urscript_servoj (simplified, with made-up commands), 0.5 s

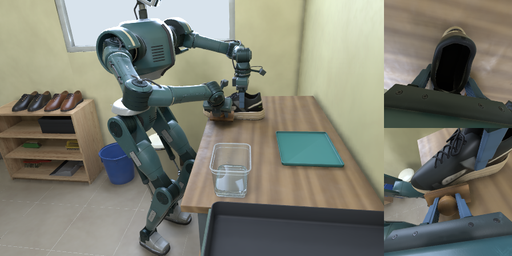R joints 69 39 -91 104 -74 48 -50, 387 -6 50, -16 68 -71, 98 19 -4, 37. L joints 69 30 -75 100 -107 98 81, 446 103 76, 0 1 -100, 25 -97 -1, 70. Torso joints 373. Base. Camera 853 -1054 517, -46 78 -42, 87 48 -7
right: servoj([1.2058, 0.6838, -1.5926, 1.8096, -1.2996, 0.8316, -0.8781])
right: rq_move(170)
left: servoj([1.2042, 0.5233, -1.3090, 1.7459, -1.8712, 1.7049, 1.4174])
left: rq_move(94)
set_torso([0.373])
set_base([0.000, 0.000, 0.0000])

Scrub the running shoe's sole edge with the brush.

right: servoj([1.2004, 0.7902, -1.6704, 2.0231, -1.4326, 0.7168, -0.7402])
right: rq_move(255)
left: servoj([1.1944, 0.5254, -1.3037, 1.7387, -1.8740, 1.6978, 1.4652])
left: rq_move(114)
set_base([0.000, 0.000, -0.0001])
